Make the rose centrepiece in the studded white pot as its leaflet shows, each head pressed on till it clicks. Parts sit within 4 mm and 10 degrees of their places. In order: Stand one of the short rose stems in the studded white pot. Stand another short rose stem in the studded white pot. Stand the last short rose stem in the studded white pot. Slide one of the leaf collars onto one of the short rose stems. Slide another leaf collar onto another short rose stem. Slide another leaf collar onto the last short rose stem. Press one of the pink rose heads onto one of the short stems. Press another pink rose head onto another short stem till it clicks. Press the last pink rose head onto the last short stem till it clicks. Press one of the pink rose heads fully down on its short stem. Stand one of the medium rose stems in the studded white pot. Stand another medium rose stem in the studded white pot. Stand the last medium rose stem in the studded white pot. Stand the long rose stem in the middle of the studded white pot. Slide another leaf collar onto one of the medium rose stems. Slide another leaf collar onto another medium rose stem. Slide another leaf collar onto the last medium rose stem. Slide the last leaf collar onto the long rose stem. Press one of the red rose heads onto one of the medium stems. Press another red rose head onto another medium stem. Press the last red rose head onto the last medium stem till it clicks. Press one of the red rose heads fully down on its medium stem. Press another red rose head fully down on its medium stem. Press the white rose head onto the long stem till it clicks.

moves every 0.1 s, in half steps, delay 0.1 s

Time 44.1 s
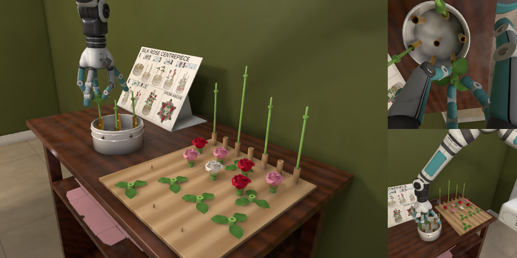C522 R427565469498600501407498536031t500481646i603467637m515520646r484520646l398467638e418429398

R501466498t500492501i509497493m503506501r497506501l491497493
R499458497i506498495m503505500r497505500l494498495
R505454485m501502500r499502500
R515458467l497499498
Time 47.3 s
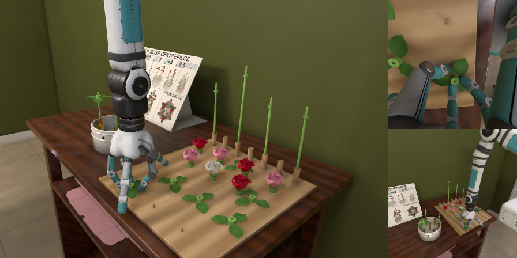C522 R466601396499600500405499532023t500483647i613464629m512516647r487516648l391465633e458437385

R501500498t500506499m500501499
Rt500506500
Rt500505500
Rt500505500
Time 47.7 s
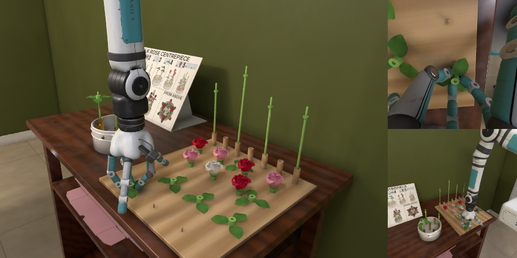C522 R466601397499600500405500532020t500489647i613464629m513517646r487517647l391465633e458437385

Rt500505499
Rt500502498i499500501m499499499r502497498
Rt500503497i496501503m497496498r504495497l498499498
Rt500506496i494502505m495494497r506493496l502501502
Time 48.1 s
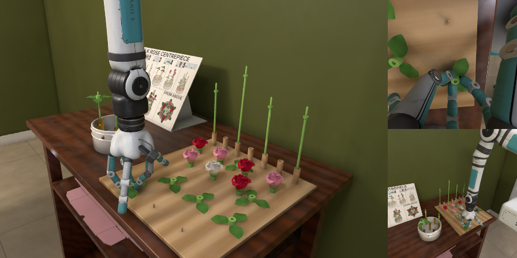C522 R466601397499600500405500532016t500494645i612464630m513517646r488516647l391465633e458437385

Ri494502505l505502504
Ri494502505l506502505
Ri494502505l505502504
Ri494502505l505502504
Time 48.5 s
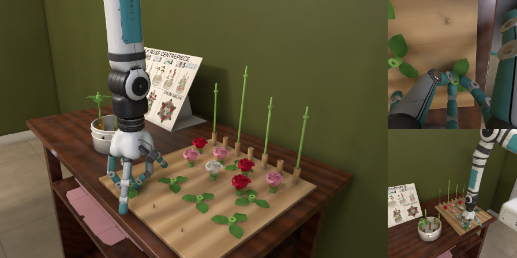C522 R466601397499600500405500532014t500495645i604466636m512516646r488515646l397467637e458437385

Rt500504497i494502504m495495497l503501502
Ri494502504
R501494498i495502503l501500501
R502486496i494502503
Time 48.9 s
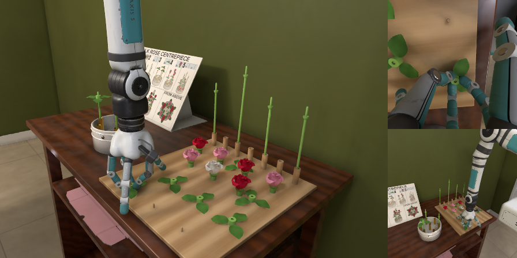C522 R466601397499600500405500532014t500495644i598468641m512516646r488515646l402468641e458437385

R502480496
R499478497i495501502
R499470497i495501502
R500458500
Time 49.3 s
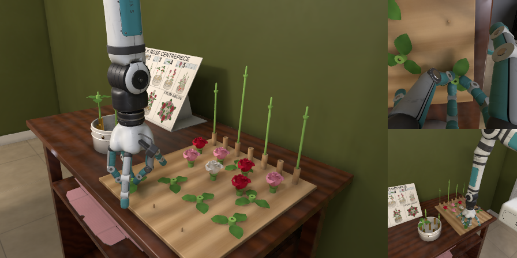C522 R466597396499600500405500532014t500495644i592470644m512516646r488515646l400468640e457434384

R498438510
R493416523
R490404544
R488406563500500500500
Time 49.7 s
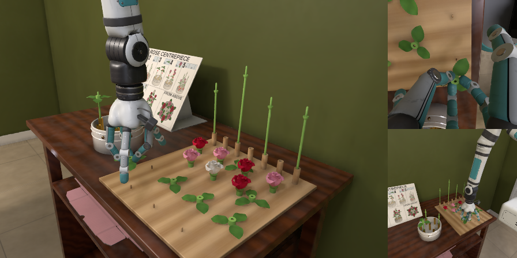C522 R465579402500600500405500532013t500495644i589471645m512516646r488515646l400468640e449418379

R485414584
R483426598
R482440604
R481450611
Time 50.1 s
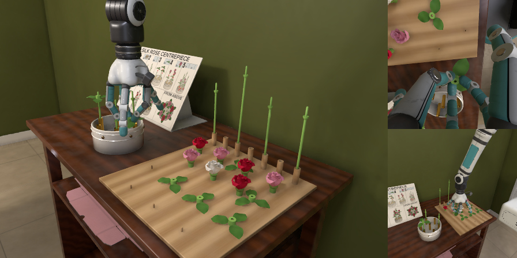C522 R461562424500600500405500532013t500495644i589471645m512516646r488515646l400468640e438411379

R480458614502500501500
R480464614
R480468614
R481472617
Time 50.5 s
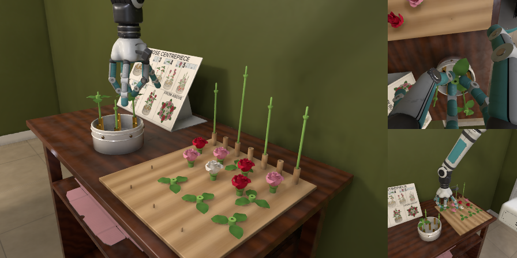C522 R457555447500600500405500532013t500495644i589471645m512516646r488515646l400468640e433414383

R480484612
R481496602503498499500
R488510574
R494522541
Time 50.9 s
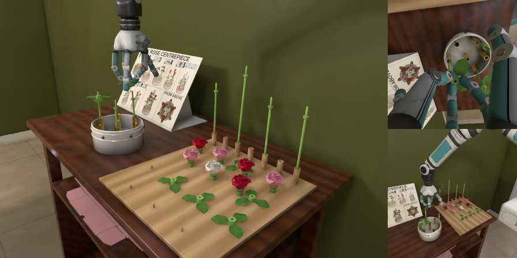C522 R453554472500600500405500531013t500495644i589471645m512516646r488515646l400468640e430427395

R499520515
R499508502
R499500497502500501500
R500498496502500501500
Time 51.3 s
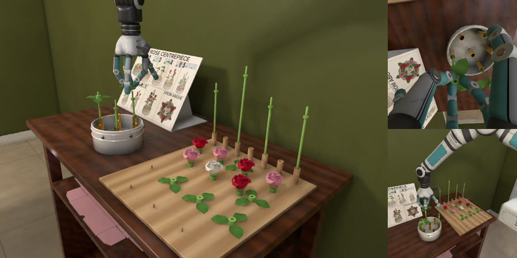C522 R453556475500600501405500531013t500495644i589471645m512516646r488515646l400468640e430431397

Rt500504498m494495496r506495496
hold
R501504498502502501500
R503516499502504501500
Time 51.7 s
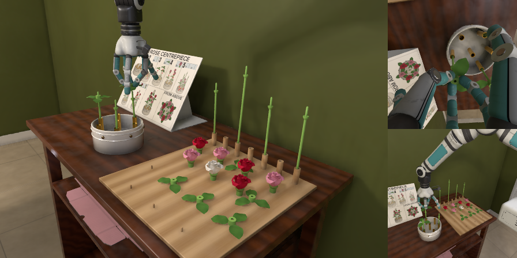C522 R453557475500600502405499532013t500494645i589471645m512515645r489514646l400468640e430431397

R504524497500504500500
R502524496
R501524498
R501524498
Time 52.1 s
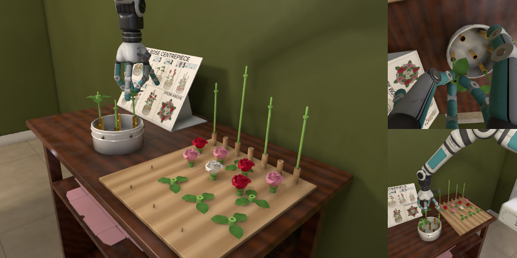C522 R453563475500600501406499534013t500494645i589471645m512515645r489514646l400468640e431435398

R501518498
hold
hold
hold
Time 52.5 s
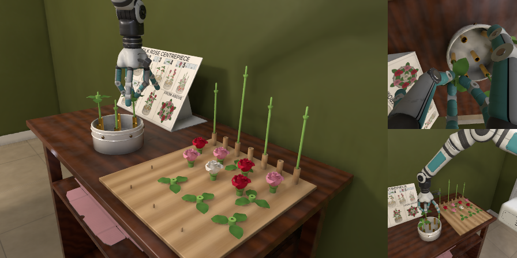C522 R453566475500600501406499533013t500494645i589471645m512515645r489514646l400468640e431437399

Rm495496497r505496497
Rt500502499m498498499r502498499
R500496496t500499500m500500501r500501500
Rm500501500
R499496497t500499500r500501500
